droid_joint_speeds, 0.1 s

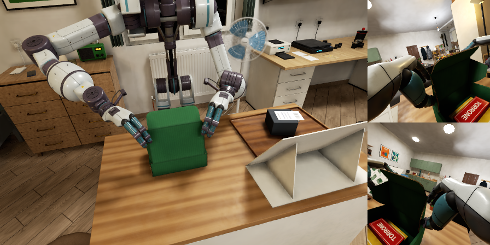R joints 75 63 -89 108 4 -8 92, 705 -165 170, 33 53 -78, 79 30 54, 51, tips 20 22 153, 30 93 155, 6 93 155. L joints 22 17 -12 115 34 -52 10, 692 70 170, 40 -47 -78, -83 18 -53, 51, tips 19 -22 153, 29 -93 155, 6 -93 155. Torso joints 563. Base. Camera 1293 -69 640, -81 7 -57, 13 99 -5

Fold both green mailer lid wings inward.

[-0.24, -0.07, 0.25, -0.03, -0.22, 0.16, -0.04, 0.58, 0.000, 0.000, 0.000, 0.000, 0.000, 0.000, 0.000, 0.000, 0.000, -0.03, 0.05, -0.09, -0.04, 0.15, 0.23, -0.17, 0.57, 0.000, 0.000, 0.000, 0.000, 0.000, 0.000, 0.000, 0.000, 0.000, 0.001, 0.000, 0.000, 0.00]
